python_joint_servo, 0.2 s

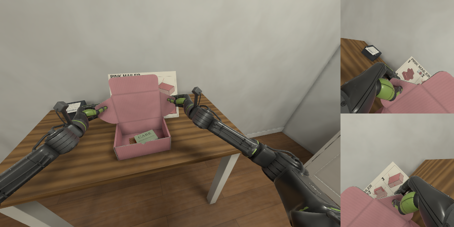R joints 50 42 -46 104 7 -44 138, 652 -160 1027, 67 73 -16, 74 -67 0, 0, tips 15 37 123, 19 50 125, 5 51 124, -12 52 122, -27 60 109. L joints 57 45 -57 103 6 -42 146, 656 156 1023, 66 -73 -17, -75 -67 0, 0, tips 15 -37 124, 22 -50 125, 4 -51 124, -13 -52 122, -27 -59 109. Torso joints 348. Base. Camera 108 -21 1333, 79 -20 -58, -25 -97 0
right.servo_j([0.867, 0.741, -0.806, 1.820, 0.131, -0.768, 2.400])
right.gripper.move(0.000)
right.move_thumb(0.015, 0.037, 0.123)
right.move_index(0.019, 0.050, 0.125)
right.move_middle(0.005, 0.051, 0.124)
right.move_ring(-0.012, 0.052, 0.122)
right.move_little(-0.027, 0.060, 0.109)
left.servo_j([0.990, 0.794, -0.987, 1.797, 0.099, -0.741, 2.547])
left.gripper.move(0.000)
left.move_thumb(0.015, -0.037, 0.124)
left.move_index(0.022, -0.050, 0.125)
left.move_middle(0.004, -0.051, 0.124)
left.move_ring(-0.013, -0.052, 0.122)
left.move_little(-0.027, -0.059, 0.109)
torso.move(0.348)
base.move(0.000, 0.000, 0.000)

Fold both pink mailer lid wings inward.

right.servo_j([0.829, 0.662, -0.784, 1.896, -0.010, -0.977, 2.452])
right.move_thumb(0.018, 0.059, 0.114)
right.move_index(0.020, 0.036, 0.119)
right.move_middle(0.005, 0.047, 0.122)
right.move_ring(-0.012, 0.048, 0.120)
right.move_little(-0.028, 0.061, 0.109)
left.servo_j([0.949, 0.722, -0.961, 1.873, -0.019, -0.961, 2.599])
left.move_thumb(0.017, -0.059, 0.115)
left.move_index(0.020, -0.040, 0.119)
left.move_middle(0.004, -0.047, 0.121)
left.move_ring(-0.012, -0.044, 0.119)
